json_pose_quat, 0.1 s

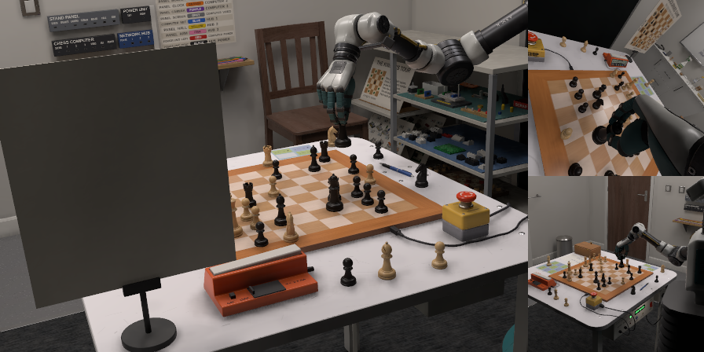R 548 -459 180, 0 0 -100, 95 32 0, 14, tips 16 33 124, 24 61 125, 7 62 125, -10 41 59, -21 41 53. Base. Camera 1660 635 591, -58 -74 -33, -77 63 -7
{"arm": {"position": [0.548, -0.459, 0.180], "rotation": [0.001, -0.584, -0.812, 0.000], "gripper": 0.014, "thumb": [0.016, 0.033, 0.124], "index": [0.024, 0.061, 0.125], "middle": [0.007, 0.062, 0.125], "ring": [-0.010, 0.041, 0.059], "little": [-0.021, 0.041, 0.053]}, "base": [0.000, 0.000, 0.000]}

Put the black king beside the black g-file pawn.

{"arm": {"position": [0.553, -0.415, 0.180], "rotation": [0.001, -0.514, -0.858, 0.000], "gripper": 0.000, "thumb": [0.016, 0.037, 0.122], "index": [0.024, 0.060, 0.124], "middle": [0.006, 0.059, 0.124], "ring": [-0.011, 0.042, 0.059]}}
